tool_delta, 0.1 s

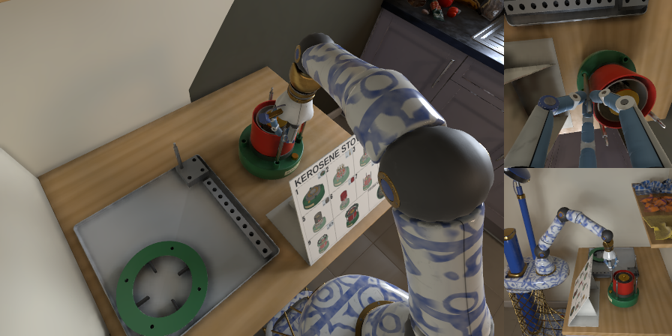R 116 564 471, -8 100 6, -6 -7 100, 6, tips 0 -11 146, 10 6 146, -9 5 146. Base. Camera 1636, 4 84 54, 100 -5 0

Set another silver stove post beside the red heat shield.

R497498505500500500494t500513493i483491490m515490490 B500500500
